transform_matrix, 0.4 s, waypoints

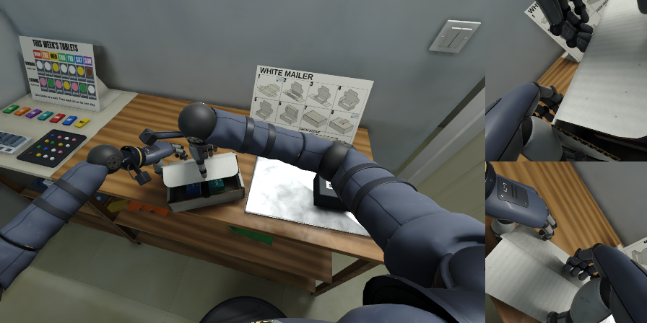R 514 1 178, -14 0 -99, 99 -2 -14, 63, tips 15 8 125, 21 86 125, 4 85 125, -12 86 122, -28 88 109. L 594 95 98, 15 -19 -97, -61 76 -24, 66, tips 15 -7 124, 20 -90 125, 4 -85 125, -13 -81 122, -28 -84 109. Base. Head -14 50. Camera 123 -19 635, 62 -16 -77, -24 -97 0
right matrix: 0.020 0.990 -0.142 0.514 1.000 -0.021 -0.002 0.001 -0.005 -0.142 -0.990 0.178; gripper: 0.063; thumb: 0.015 0.008 0.125; index: 0.021 0.086 0.125; middle: 0.004 0.085 0.125; ring: -0.012 0.086 0.122; little: -0.028 0.088 0.109
left matrix: -0.779 -0.609 0.148 0.594 -0.627 0.756 -0.189 0.095 0.003 -0.240 -0.971 0.098; gripper: 0.066; thumb: 0.015 -0.007 0.124; index: 0.020 -0.090 0.125; middle: 0.004 -0.085 0.125; ring: -0.013 -0.081 0.122; little: -0.028 -0.084 0.109
base: 0.000 0.000 0.000
head: -0.246 0.873

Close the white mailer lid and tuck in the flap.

right matrix: 0.019 0.990 -0.139 0.516 1.000 -0.019 0.001 0.010 -0.002 -0.139 -0.990 0.175; middle: 0.004 0.086 0.125
left matrix: -0.779 -0.608 0.151 0.594 -0.627 0.756 -0.189 0.096 0.001 -0.242 -0.970 0.087; gripper: 0.063; thumb: 0.015 -0.008 0.124; index: 0.021 -0.088 0.126; little: -0.027 -0.084 0.109
head: -0.245 0.873
